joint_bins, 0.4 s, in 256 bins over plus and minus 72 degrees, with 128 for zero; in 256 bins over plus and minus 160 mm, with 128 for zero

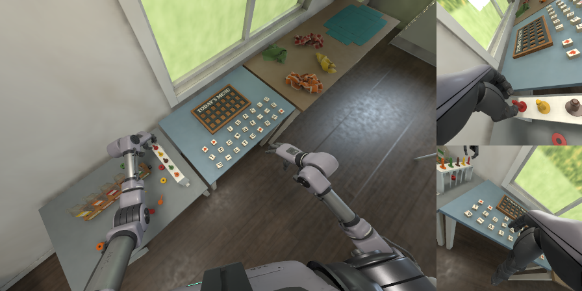R joints -27 42 131 35 -58 1, 350 -330 1092, 0 0 -100, 91 42 0, 96, tips 15 -12 123, 26 105 124, 5 106 125, -16 106 122, -40 102 103. L joints 27 10 62 32 -60 -41, 605 303 983, 0 0 -100, -87 50 0, 23, tips 15 -28 124, 22 -67 125, 5 -65 125, -11 -40 66, -27 -38 59. Torso joints 702. Base. Camera 215 -11 1789, 35 -7 -93, -20 -98 0

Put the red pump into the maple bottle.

128 128 128 128 128 128 255 128 128 128 128 128 128 128 128 128 128 128 128 128 128 128 131 127 114 131 137 121 28 128 123 128 128 132 128 128 133 128 128 128 128 128 128 128 128 128 128 128
